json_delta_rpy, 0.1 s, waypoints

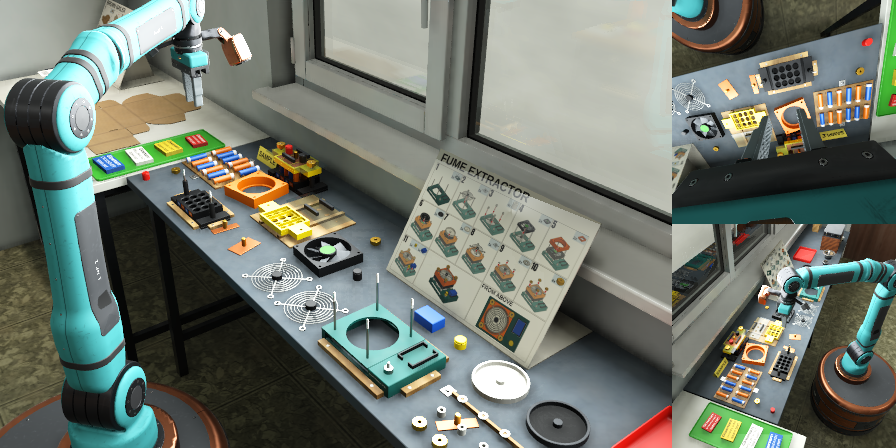R 374 485 313, 0 -1 -100, -29 96 -1, 36. Base. Camera 180 -1197 894, 27 83 -49, 95 -32 -2

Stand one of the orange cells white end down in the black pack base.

{"arm": {"position": {"x": 17.4, "y": 38.4, "z": -34.6}, "rotation": {"roll": 0.5, "pitch": -0.1, "yaw": 37.5}, "grip": 0.18}, "base": {"forward": -0.1, "left": 0.1, "turn_left": 0.0}}
